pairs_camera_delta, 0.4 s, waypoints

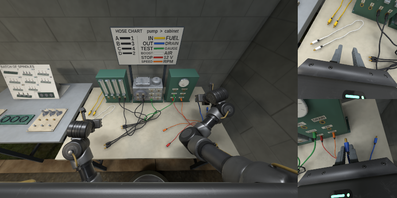R 364 6 736, 0 12 99, 100 -1 0, 13. L -342 146 646, -18 6 98, 98 -8 18, 31. Base. Head 0 48. Camera 718, 0 -67 -74

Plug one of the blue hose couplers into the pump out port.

R: position x=-154 y=-14 z=+11 rotation rx=+0.6 ry=-0.5 rz=+0.0 grip=-13 | L: position x=+0 y=+0 z=+0 | base forward=+0 left=+0 turn_left=+0.0
